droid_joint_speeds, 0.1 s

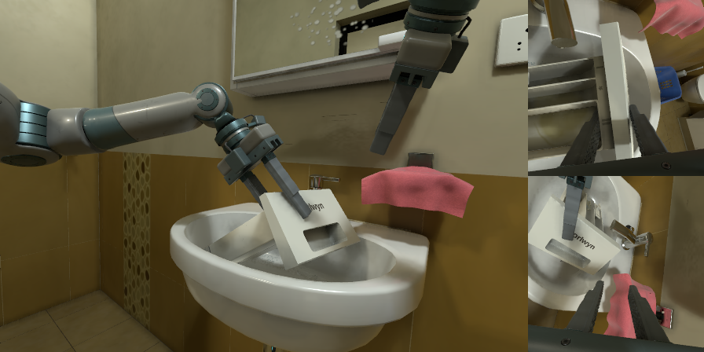R joints 94 28 -85 108 -115 68 -14, 691 9 337, 53 36 -76, 81 5 59, 42. L joints 56 47 -57 110 78 -65 53, 631 139 187, 27 -57 -77, -9 -81 57, 45. Torso joints 661. Camera 235 -76 299, 81 58 -9, 59 -81 4

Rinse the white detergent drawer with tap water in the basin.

[0.00, 0.00, 0.00, 0.00, 0.00, 0.00, 0.00, 0.67, 0.03, -0.26, -0.34, 0.10, -0.90, -0.37, 0.46, 0.72, 0.000]
